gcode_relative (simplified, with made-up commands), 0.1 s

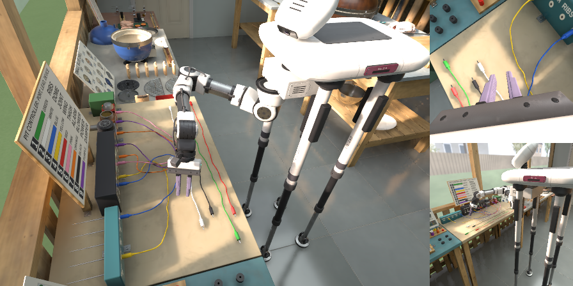R 661 257 104, 18 46 -87, 93 -36 -1, 23. Base. Camera 766 849 882, -25 -70 -67, -96 29 5

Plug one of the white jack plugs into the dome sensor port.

G91 G1 X-9.6 Y13.8 Z-7.4 A0.0 B-0.2 C3.7 S22.7
